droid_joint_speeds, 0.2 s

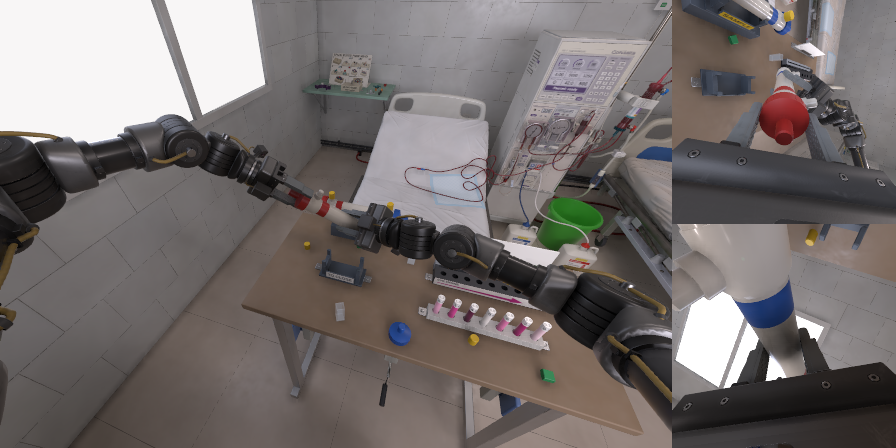R joints 64 22 -78 88 -14 -13 31, 665 57 220, 52 80 -29, -76 29 -58, 37. L joints 97 42 -102 83 -33 36 -42, 644 162 299, 13 -81 -57, -28 -59 76, 55. Torso joints 855. Base. Camera 134 11 678, 74 10 -66, 13 -99 0

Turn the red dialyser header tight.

[0.15, -0.02, 0.03, -0.15, -0.37, 0.30, 0.28, 1.00, 0.26, -0.02, -0.51, 0.06, 0.48, 0.08, -1.70, 0.55, -0.006, 0.000, 0.000, 0.00]
